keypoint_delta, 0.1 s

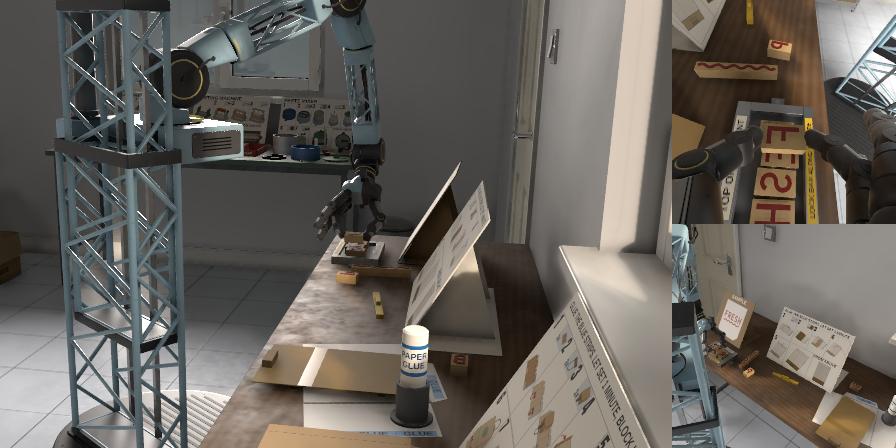R 62 509 2032, -15 70 -70, -99 -6 15, 44, tips 0 -35 176, 30 97 176, 0 32 178, -30 95 176. Base. Camera 581, 1 23 97, 100 -2 0

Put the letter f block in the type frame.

R500500493485499502514501497t500514496i500500500m500477493r500500500 B500500500
